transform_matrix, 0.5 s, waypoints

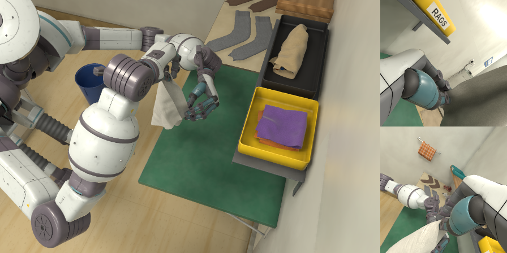R 685 49 1244, 5 33 -94, 12 94 33, 0, tips 19 52 153, 32 64 155, 6 65 154. L 739 68 1054, -43 -89 -14, -90 43 -1, 0, tips 23 -49 154, 34 -64 155, 7 -59 154. Base. Camera 962 -535 1918, -19 53 -83, 95 32 -1
right matrix: -0.991 0.120 0.051 0.685 0.130 0.937 0.325 0.049 -0.009 0.329 -0.944 1.244; gripper: 0.000; thumb: 0.019 0.052 0.153; index: 0.032 0.064 0.155; middle: 0.006 0.065 0.154
left matrix: -0.070 -0.902 -0.425 0.739 -0.121 0.431 -0.894 0.068 0.990 -0.011 -0.140 1.054; gripper: 0.000; thumb: 0.023 -0.049 0.154; index: 0.034 -0.064 0.155; middle: 0.007 -0.059 0.154
base: 0.000 0.000 0.000

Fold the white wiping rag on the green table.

right matrix: -0.998 0.001 0.056 0.691 0.022 0.923 0.383 0.034 -0.051 0.384 -0.922 1.240; thumb: 0.024 0.079 0.142; index: 0.029 0.046 0.147; middle: 0.007 0.057 0.150
left matrix: -0.120 -0.910 -0.396 0.741 -0.194 0.413 -0.890 0.072 0.974 -0.030 -0.226 1.055; thumb: 0.024 -0.078 0.142; index: 0.028 -0.043 0.147; middle: 0.007 -0.052 0.150
